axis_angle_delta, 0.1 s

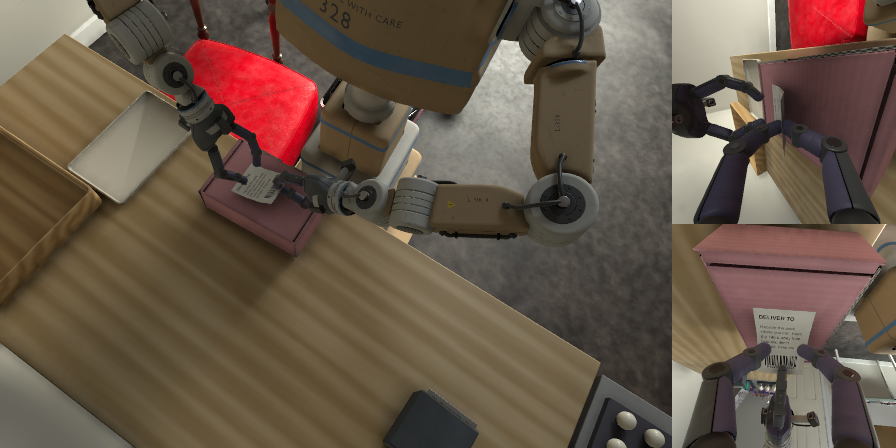R 353 -109 121, 3 57 -82, -100 1 -3, 30, tips 0 -23 146, 0 23 147. L 354 -31 119, -1 -81 -59, 1 59 -81, 0, tips 0 4 144, 0 -6 145. Base. Camera 698 216 945, -37 -13 -92, -48 88 6

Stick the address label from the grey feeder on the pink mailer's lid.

right position: 0.0 2.9 -1.5; rotation: 0.86 -0.40 -0.32 0.2; gripper: 3.0; index: 0.0 0.0 0.0
left position: 0.0 0.6 -1.7; rotation: 1.00 0.00 0.05 1.0; thumb: 0.0 -2.1 -1.3; index: 0.0 3.6 -2.7
base: 0.0 0.0 0.0
